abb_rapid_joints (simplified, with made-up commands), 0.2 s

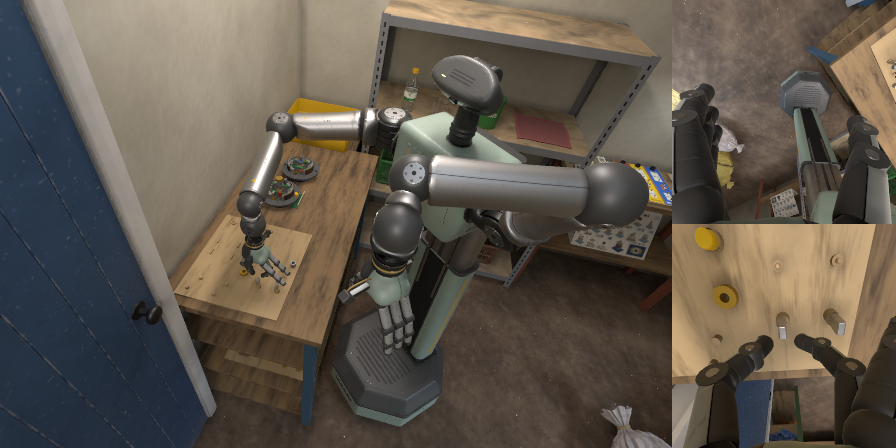R joints 86 38 -110 88 -67 -3 5, 551 -245 89, 0 0 -100, -70 71 0, 21, tips 0 -20 145, 23 100 131, 0 18 146, -23 102 130. L joints 155 32 -138 101 -78 49 -129, 494 266 508, 0 0 -100, 0 -100 0, 126, tips 0 76 145, 23 -74 147, 0 -74 147, -23 -74 147. Torso joints 845. Base. Camera 809 546 1135, -42 -58 -70, -85 52 8
T_ROB_R: MoveAbsJ [86.2,38.3,-110.0,88.0,-67.2,-2.6,5.2], v10, fine, tool0;
T_ROB_R: g_MoveTo 20.6;
T_ROB_R: Set_thumb [0.0,-20.1,145.1];
T_ROB_R: Set_index [23.0,100.2,131.4];
T_ROB_R: Set_middle [0.0,18.3,146.5];
T_ROB_R: Set_ring [-23.0,101.5,130.2];
T_ROB_L: MoveAbsJ [155.1,31.9,-137.7,101.1,-77.9,49.2,-128.8], v10, fine, tool0;
T_ROB_L: g_MoveTo 126.1;
T_ROB_L: Set_thumb [0.0,75.7,144.9];
T_ROB_L: Set_index [23.0,-74.0,146.6];
T_ROB_L: Set_middle [0.0,-74.0,146.6];
T_ROB_L: Set_ring [-23.0,-74.0,146.6];
Set_torso [845.2];
Set_base [0.0,0.0,0.0];

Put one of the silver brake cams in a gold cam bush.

T_ROB_R: MoveAbsJ [86.2,38.5,-110.0,88.0,-67.2,-2.6,5.1], v10, fine, tool0;
T_ROB_R: g_MoveTo 21.1;
T_ROB_R: Set_thumb [0.0,-19.9,145.1];
T_ROB_R: Set_index [23.0,103.0,129.1];
T_ROB_R: Set_middle [0.0,17.9,146.5];
T_ROB_R: Set_ring [-23.0,103.3,129.3];
